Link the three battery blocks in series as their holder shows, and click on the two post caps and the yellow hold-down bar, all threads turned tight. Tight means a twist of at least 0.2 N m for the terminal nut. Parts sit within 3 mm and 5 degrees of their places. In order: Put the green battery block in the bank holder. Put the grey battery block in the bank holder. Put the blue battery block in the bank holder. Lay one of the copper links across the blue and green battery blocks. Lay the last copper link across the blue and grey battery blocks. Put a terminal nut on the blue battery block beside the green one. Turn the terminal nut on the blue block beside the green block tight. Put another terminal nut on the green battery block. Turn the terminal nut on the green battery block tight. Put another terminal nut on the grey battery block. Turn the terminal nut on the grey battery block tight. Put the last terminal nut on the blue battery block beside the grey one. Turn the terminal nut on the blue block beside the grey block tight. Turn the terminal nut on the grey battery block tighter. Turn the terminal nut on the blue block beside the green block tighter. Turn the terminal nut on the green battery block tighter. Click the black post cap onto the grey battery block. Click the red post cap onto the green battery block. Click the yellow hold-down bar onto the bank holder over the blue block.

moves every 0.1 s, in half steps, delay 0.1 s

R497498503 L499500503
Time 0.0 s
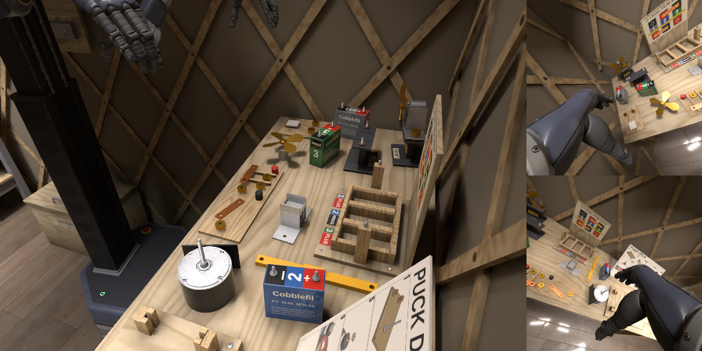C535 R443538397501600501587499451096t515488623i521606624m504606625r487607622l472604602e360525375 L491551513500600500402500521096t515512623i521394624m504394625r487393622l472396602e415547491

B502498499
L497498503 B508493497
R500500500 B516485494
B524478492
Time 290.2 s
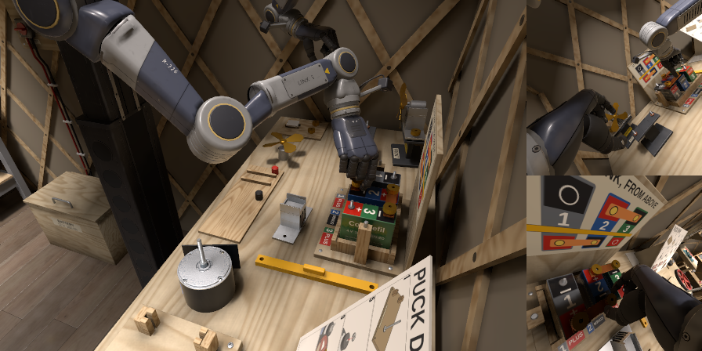C535 R546609400500600500543500410014t515526624i517566625m507545563r490543556l478542551e474567370 L543577495537585463441552561031t515485625i515422625m506457574r490459566l478461559e538500484

R497498499500396500500
R497500499500398500500e442500423
R498498501502398499500
R498498501502398499500e461476431
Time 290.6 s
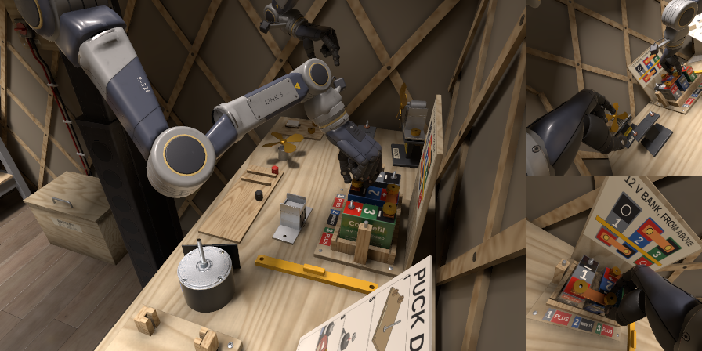C535 R546609400500600500594500467014t514526624i517566625m507545563r490543556l478542551e461567353 L543577495537585463441552561031t515485625i515422625m506457574r490459566l478461559e538500484

R497498499500402500500
R497498499500408500500i500499500
R497498499503412501500i500498500
R499498496503418501500i500497500
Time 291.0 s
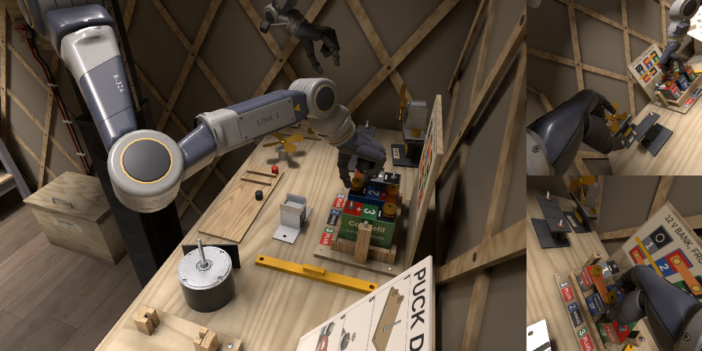C535 R546609400500600499592500539015t514526624i516567625m507545563r490543556l478542551e459558342 L543577495537585463441552561031t515485625i515422625m506457574r490459566l478461559e537500484

R501498497502420499500
R500498500500420500500i500495499
R498498501501418502500
R498498501501412502500i501495498
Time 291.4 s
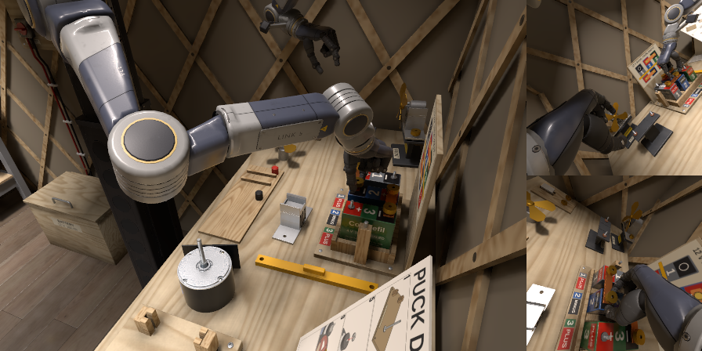C535 R546609399500600499553501585015t514527624i516567626m507545563r490543556l478542551e467553344 L543577495537585463441552561031t515485625i515422625m506457574r490459566l478461559e537500484

R498498501502402499500i501494498
R498496501502406499500e579460564
R497496499500422500500i501494499
R497496499499448498500
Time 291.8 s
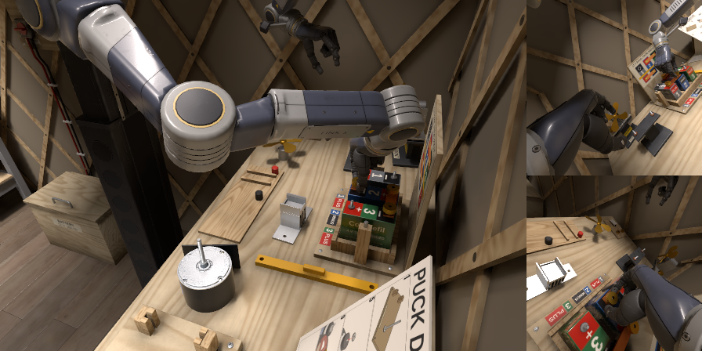C535 R547609400500600500487500599014t514527624i516566624m507545563r490543556l478542551e483546356 L543577495537585463441552561031t515485625i515422625m506457574r490459566l478461559e537500484

hold
R494498496500496500500
hold
Rt501500500i500499500m500499503r500499502l500499502
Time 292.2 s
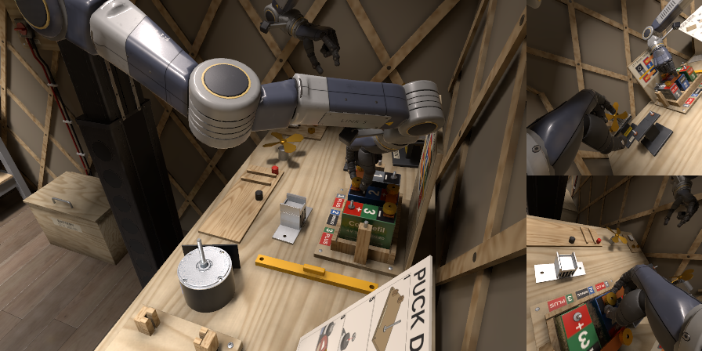C535 R546609400500600501471499596013t514527624i516565625m507545563r490543556l478542551e485545359 L543577495537585463441552561031t515485625i515422625m506457574r490459566l478461559e537500484

Rt501505500i499502500m499498511r500497510l501497509
R499500496i499503500
R499500496500502500500i499502500
R497500499500504500500t500501500i500498500
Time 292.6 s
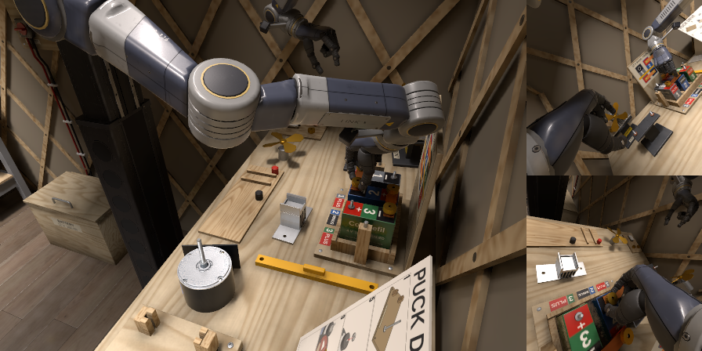C535 R546609400500600500471500596010t515530624i515568625m506543573r490540565l479538559e485545359 L543577495537585463441552561031t515485625i515422625m506457574r490459566l478461559e537500484

R496498501500510500500t500504499i501492499m500501499r500500499l500501499
R496498501500516500500t500503499i501493499m500500497r500500497l501500497
R497500499499536498500t500505499i501494499m500500497l501500497
R497500497499562498500i500494499m500500497r500500497l501500497e450524447
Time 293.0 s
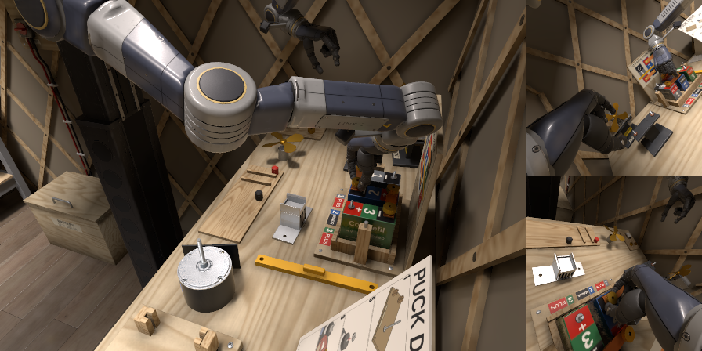C535 R546609400500600500482500598009t515530624i516566625m506543571r490540564l479539558e481547354 L543577495537585463441552561031t515485625i515422625m506457574r490459566l478461559e537500484

R495500498500580500500m500500497r500500497
R495500498500590500500t501505498i500493498m500500497l500501498
R497500497502594499500t502507498i501491498m500500497r500500497l500501498e436522456
R497500499502590499500t502508498i501490497m500500497l500501498e442534480
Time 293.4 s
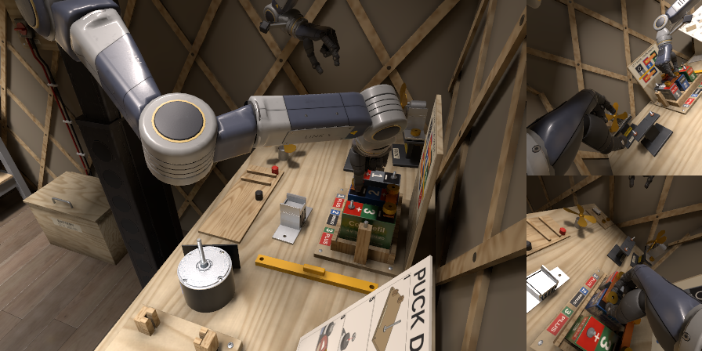C535 R546609400500600500542500591008t514531624i515567625m506543568r490540560l479539555e466553343 L543577495537585463441552561031t515485625i515422625m506457574r490459566l478461559e537500484

R497500499500586500500t502509498i501489497m500500497r500501497l500501498e449556507
R497498499500584500500t501510498i501488497l500501498
R499498498500584500500t502511497m500501498
R499500498500586500500i502488497r500501499l500501499
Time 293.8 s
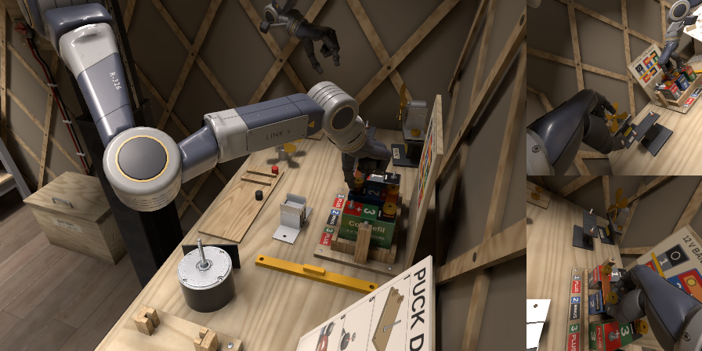C535 R546609400500600500589500546008t515532624i515566625m506543564r490541557l478541552e457563345 L543577495537585463441552561031t515485625i515422625m506457574r490459566l478461559e537500484

R499500498500594500500m500501499l500501499
R499500496498602501500m500501499r500501499
R499498496498608501500
R499500496497614499500e559504573
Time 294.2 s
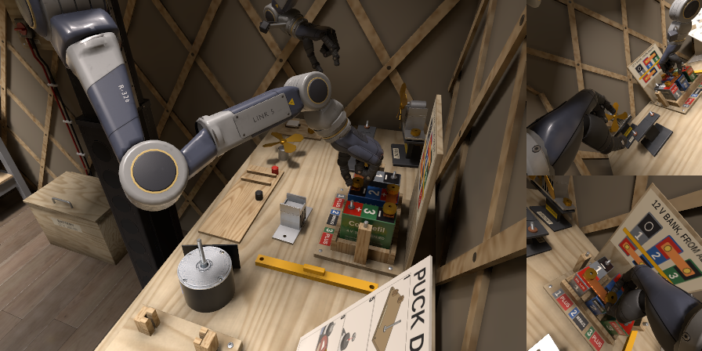C535 R546609400499600501597501475009t516531624i516565625m506545563r490542556l478542551e461571359 L543577495537585463441552561031t515485625i515422625m506457574r490459566l478461559e537500484

R499500496497614499500
R501498496500614500500
R499498496500614500500e570468586
R499500496498614501500e570452580
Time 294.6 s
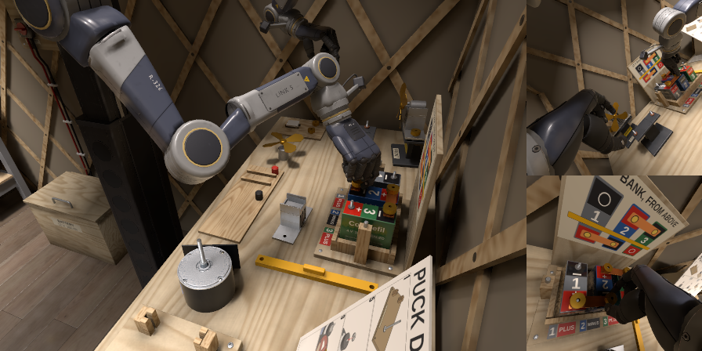C535 R546609400500600501544501410010t515529624i516564625m506545563r490542556l478542551e476568376 L543577495537585463441552561031t515485625i515422625m506457574r490459566l478461559e537500484

R499498496500602500500
R496498495500584500500t502514496i501492497r499501499
R496498495500554500500
hold
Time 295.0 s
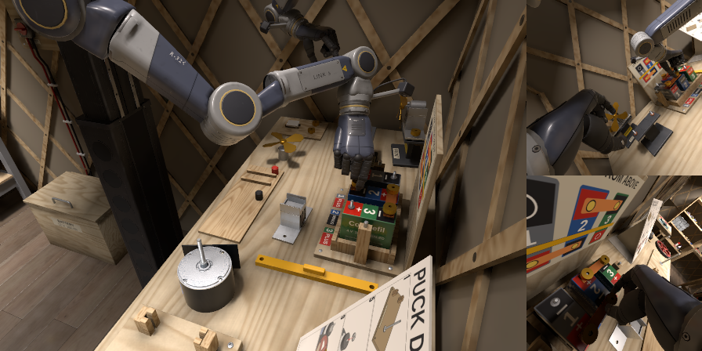C535 R546609400500600500475500403010t514529624i516564625m506545563r490543556l478542551e485560389 L543577495536585463441552561031t515485625i515422625m506457574r490459566l478461559e537500484

hold
Rt503512497i501492498
R496498495500490500500t501506499i500497499
R498498494500464500500t499500500i500501500
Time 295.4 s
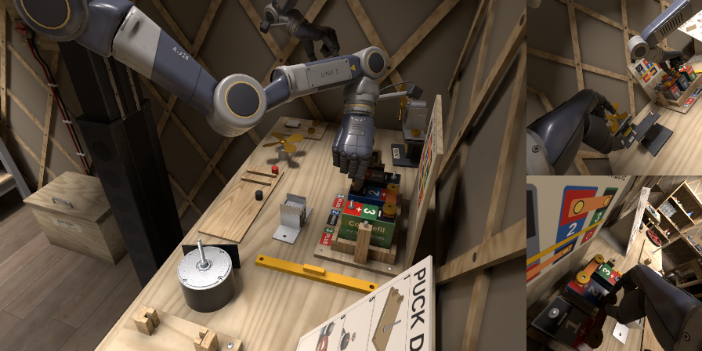C535 R546609400500600500472500404010t515529624i516564624m506545563r490543556l478542551e485560389 L543577495537585463441552561031t515485625i515422625m506457574r490459566l478461559e537500484

R498500494500436500500t499498500i500502500e474524448
R498500494502412499500
R496500495503398501500
R495500498500394500500i500499500e444528418
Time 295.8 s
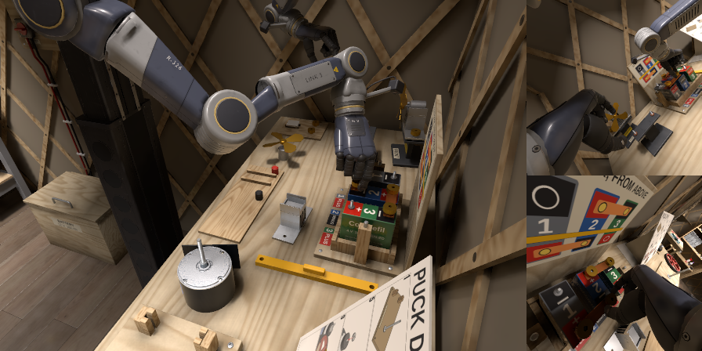C535 R546609400500600500524500403014t514526625i516566625m506545563r490543556l478542551e476567376 L543577495537585463441552561031t515485625i515422625m506457574r490459566l478461559e537500484

R497500499499396498500i500498500
R498500501500396500500t500502499
R498498501500396500500e440504425
R498498501502394499500
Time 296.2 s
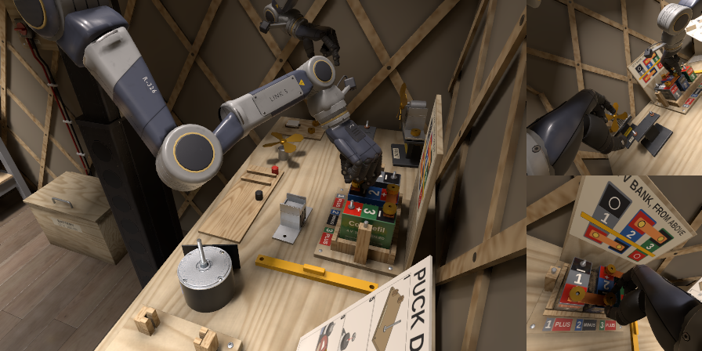C535 R546609399500600500586500449013t514527624i516565625m506545563r490543556l478542551e463570359 L543577495537585463441552561031t515485625i515422625m506457574r490459566l478461559e537500484

R496498499502396499500e461478431
R496498499502402499500
R496498501502406499500
R496498501502410499500i501497499
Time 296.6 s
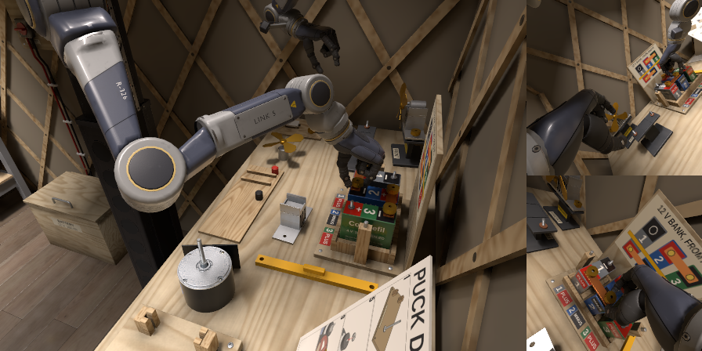C535 R546609399500600499597501524013t514528624i516567625m506545563r490543556l478542551e458563346 L543577495537585463441552561031t515485625i515422625m506457574r490459566l478461559e537500484

R497498499502416499500i501496499
R497498499503416501500i501495499
R498498501501414502500i501494499
R496498501500414500500i501493498
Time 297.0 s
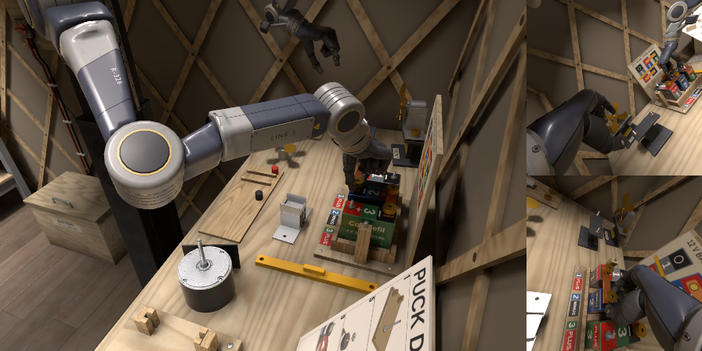C535 R546609399500600499563501578014t514528624i516568625m506545563r490543556l478542551e464556344 L543577495537585463441552561031t515485625i515422625m506457574r490459566l478461559e537500484

R494498502501408502500
R496498499501400502500i501492498e585458557
R496496499503408501500
R496496499503424501500i501492498
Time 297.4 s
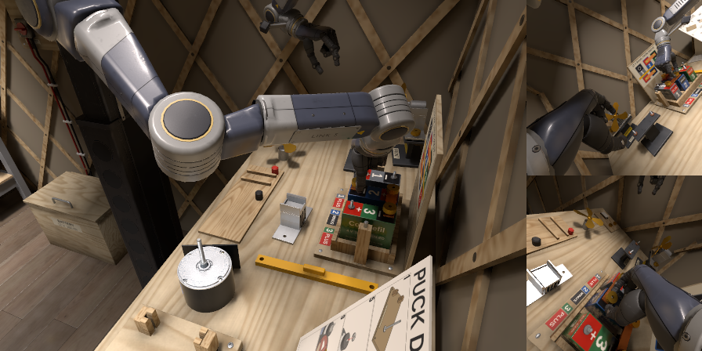C535 R547609400501600499497501600013t514528624i516567625m506545563r490543556l478542551e480548354 L543577495537585463441552561031t515485625i515422625m506457574r490459566l478461559e537500484

R495496498501454502500i501492498
Ri501492498
R494496496500496500500
hold
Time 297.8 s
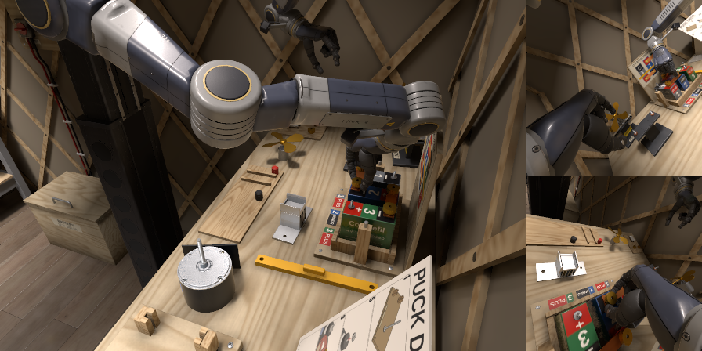C535 R547609400501600501469500595012t514528624i516565624m506545563r490543556l478542551e485546360 L543577495537585463441552561031t515485625i515422625m506457574r490459566l478461559e537500484

hold
R496498495i502492498
Rt501501500i500499500m500498508r500498507l501498506
R496498495499502503500t501503501i500502501m500498512r501497510l501497509
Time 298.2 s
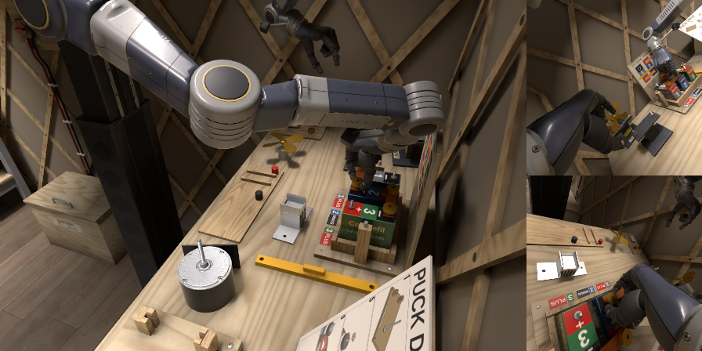C535 R547609400501600501468500595012t514528624i516565624m506545563r490543556l478542551e485546360 L543577495537585463441552561031t515485625i515422625m506457574r490459566l478461559e537500484

Ri499503501
R495498498500502500500t500504500
R496498499500504500500t500505500m500501501
R496498499500510500500t500505500
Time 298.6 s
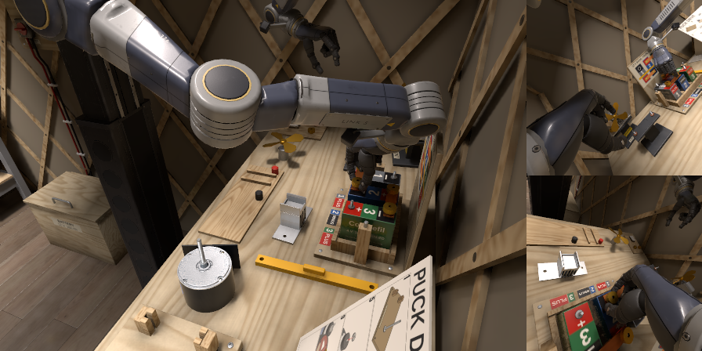C535 R546609399500600500470500595010t515531624i515569626m506543574r491540565l479539560e485546359 L543577495537585463441552561031t515485625i515422625m506457574r490459566l478461559e537500484

R496498501500520500500t500502499i500496499
R496498501500542500500t501506498i501491498m500500498r500500499l500500498e468514462
R496498499500568500500t502511496i502487497m500500497r500500497l501500497
R496498499500586500500t502513496i501487497m500500497
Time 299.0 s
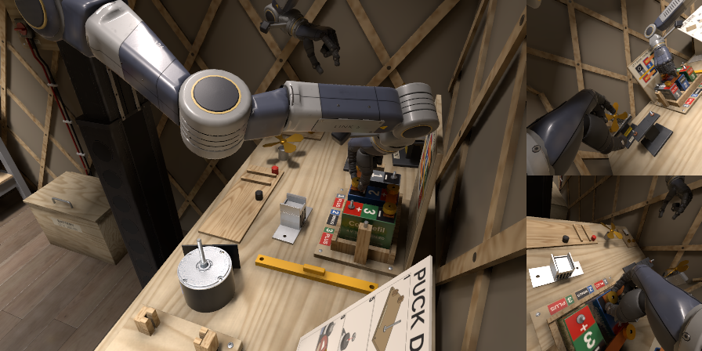C535 R546609400500600500494500600008t514532624i515567625m506544573r491540565l479539559e477550351 L543577495536585463441552561031t515485625i515422625m506457574r490459566l478461559e538500484

R497498499500594500500i501488497m500500497r500500497l501501497e427532449
R496498499502594499500m500500497r500500497
R497498499502588499500m500500497l500500498e442540486
R499498498502584499500m500500497r499500497l500500498
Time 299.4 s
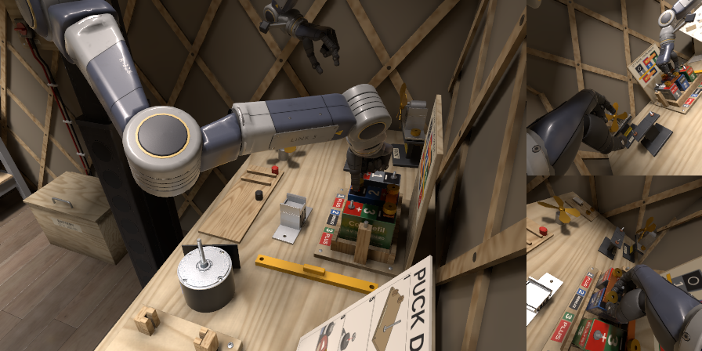C535 R546609399500600500559500581007t515533624i515567625m506544569r491540561l479540555e462558343 L542577495537585463441552561031t515485625i515422625m506457574r490459566l478461559e537500484

R499498498500584500500
R500498500500584500500m500500497r500501497l500501498
R499498498500586500500
R499498498498594501500
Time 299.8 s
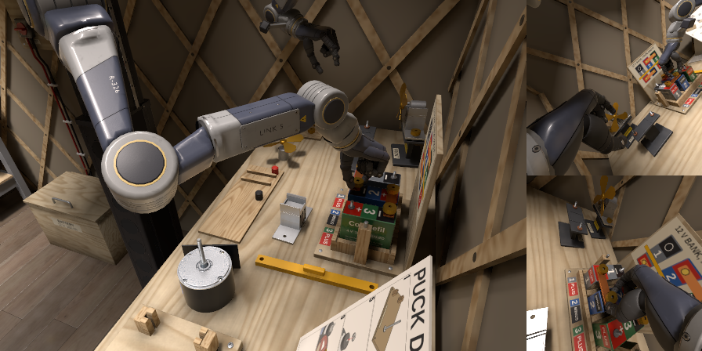C535 R546609400500600501595500530008t515532624i515566625m507544565r490540558l479540553e457566348 L543577495537585463441552561031t515485625i515422625m506457574r490459566l478461559e537500484

R501498497498602501500m500501498r499501499l500501498
R501498496497608499500e542518568
R501498496497612499500
R501498496500614500500r500502499e569488578
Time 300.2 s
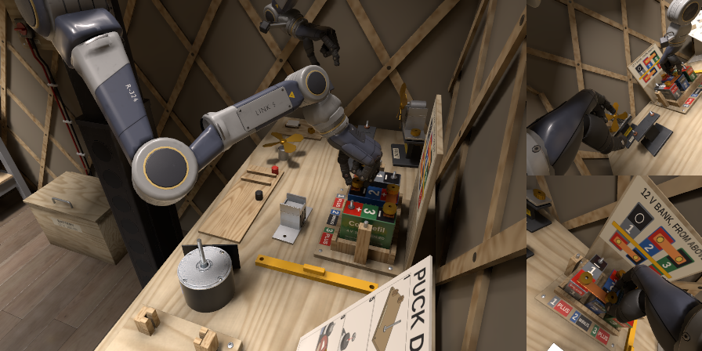C535 R546609400500600501589501454008t516532624i515566625m507545563r490541557l478541551e465571363 L543577495537585463441552561031t515485625i515422625m506457574r490459566l478461559e537500484

R500498494500616500500
R500498494498616501500
R498498494498614501500i501492498e570456581
R498498494498600501500
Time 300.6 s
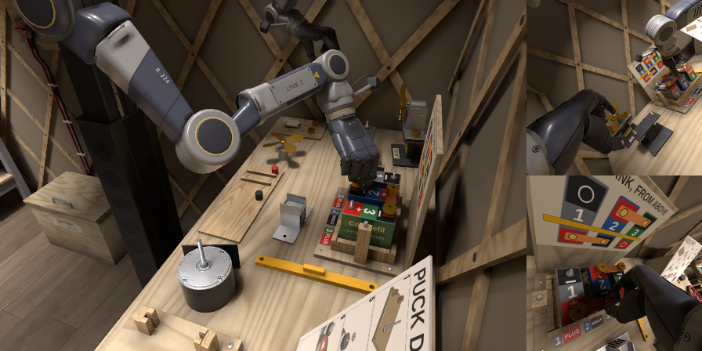C535 R546609400500600501522501402009t515530625i516564625m507545563r490543556l478541551e480565381 L543577495537585463441552561031t515485625i515422625m506457574r490459566l478461559e537500484

R498498494498582501500
R496498495500552500500
hold
hold
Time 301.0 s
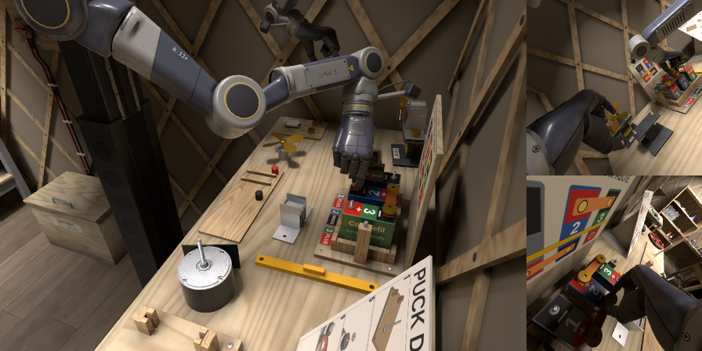C535 R546609400501600500471500404009t514530625i516564625m507545563r490543556l478541551e485559389 L543577495536585463441552561031t515485625i515422625m506457574r490459566l478461559e537500484

hold
R496498495501498502500t503513496i501494498
R498498494501490502500t501505499i500497499
R498498494500464500500t499500500i500501500
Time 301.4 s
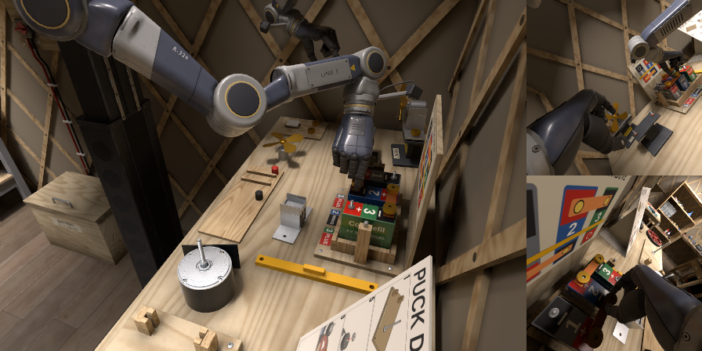C535 R546609400500600500472500404010t515530625i516564625m507545563r490543556l478541551e485560389 L543577495537585463441552561031t515485625i515422625m506457574r490459566l478461559e537500484

R497498492500436500500t499498500i500502500e474526448
R496498495500414500500t499498500i500503500e463530428
R496500495500400500500i500502500
R497502497500394500500i500499500
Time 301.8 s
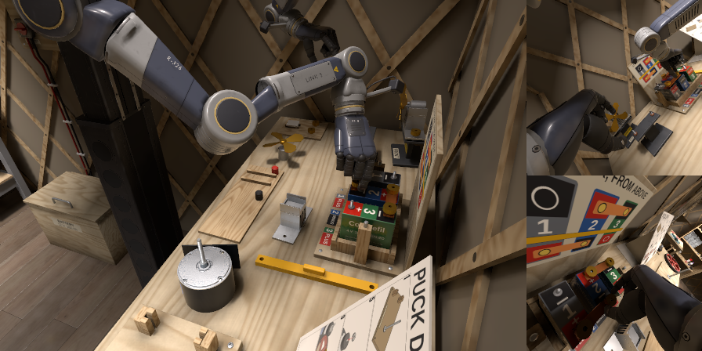C535 R546609400501600500524500403015t514526625i516567625m507545563r490543556l478541551e476566375 L543577495536585463441552561031t515485625i515422625m506457574r490459566l478461559e537500484

R497500499500394500500t500501499i500499500e440520419
R498500501501394502500t500501499
R498500501501394502500e440502425
R498500501502396499500t500499500m500500501
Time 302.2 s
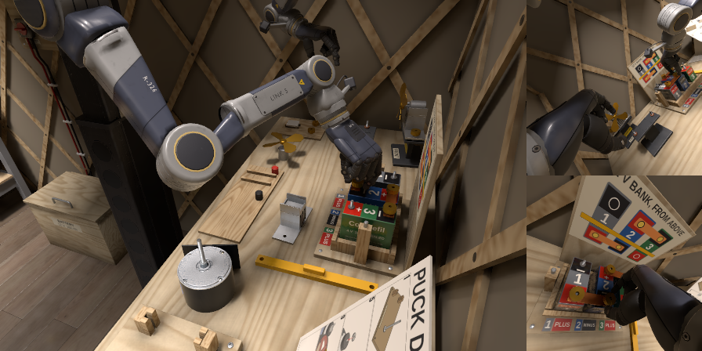C535 R546609399499600500586501450014t514526624i516566625m507545563r490543556l478541551e463569359 L543577495537585463441552561031t515485625i515422625m506457574r490459566l478461559e537500484

R497498499502396499500i500501500m500499505r500499502l501498503e459478430
R497498499502400499500m500499505
R497498499502406499500
R497498499502412499500r500500502
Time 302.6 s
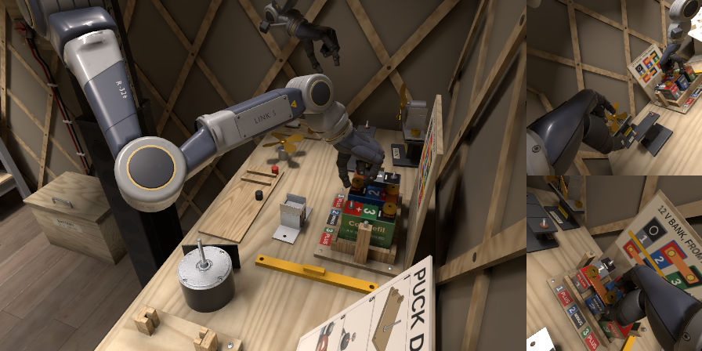C535 R546609399499600499597501524015t514525624i515568625m507544568r490542558l479539553e458563346 L543577495537585463441552561031t515485625i515422625m506457574r490459566l478461559e537500484

R499498498502418499500i500499500m500500501l500500501
R499498498502420499500r500500502l500500501
R500498500502418499500i500498500r500499501
R499498498500414500500i500497500r500499501l500500501
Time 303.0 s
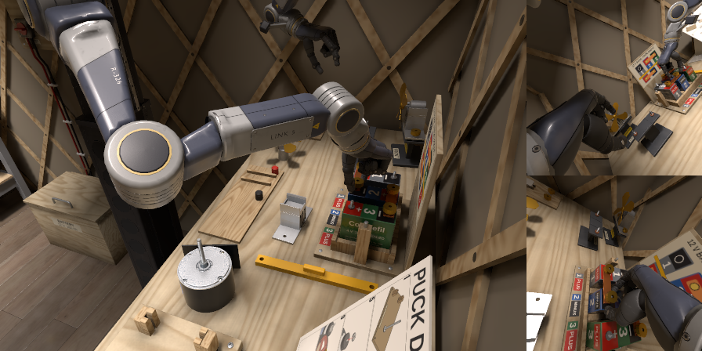C535 R546609399500600499564501577016t514525624i515569625m507543569r490542560l479539554e464556343 L543577495537585463441552561031t515485625i515422625m506457574r490459566l478461559e537500484

R497498499500406500500
R496498501500400500500i500496500e582458554
R499496503502408499500
R498496501502424499500i501496499
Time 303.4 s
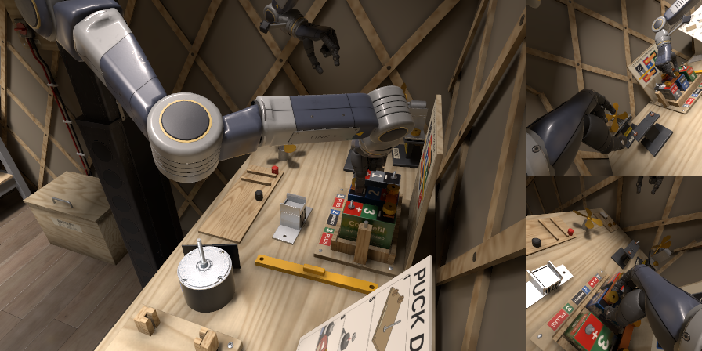C535 R546609399500600500498500600016t514525624i515569626m507543569r490541561l478539555e480548354 L543577495537585463441552561031t515485625i515422625m506457574r490459566l478461559e538500484

R496498499500452500500
R497498497499480498500i500497499
hold
hold
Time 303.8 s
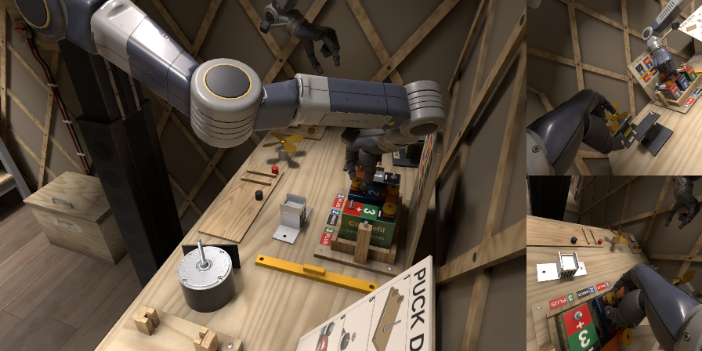C535 R546609400500600501468500595015t514525624i515566625m507544569r490541561l478539555e485545360 L543577495537585463441552561031t515485625i515422625m506457574r490459566l478461559e538500484

R497500497t501502500i500499500m500500506r500499505l501500504
R497502499500502500500t501505500i500501500
R497502499500504500500t501505500l500500504
R496500499500506500500t500505500
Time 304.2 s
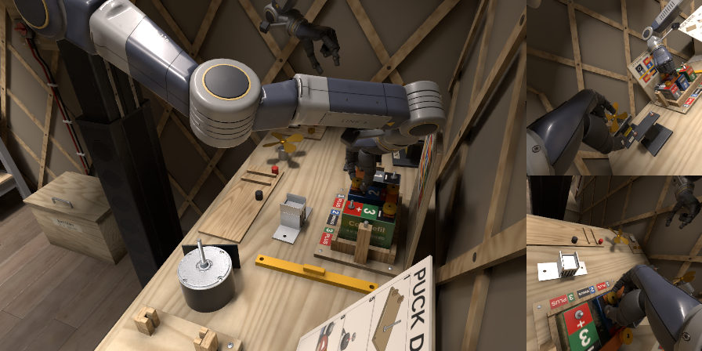C535 R546609400500600500469500595012t515528624i515568625m507543574r490540565l479539559e485545360 L543577495537585463441552561031t515485625i515422625m506457574r490459566l478461559e538500484

R496498499500512500500t500504500
R496498499500522500500t501500500
R496498499500546500500t501504499i501495499m500500499l501500499e464516457
R497500499500570500500t501509497i501490498m500500497r500500497l501500497
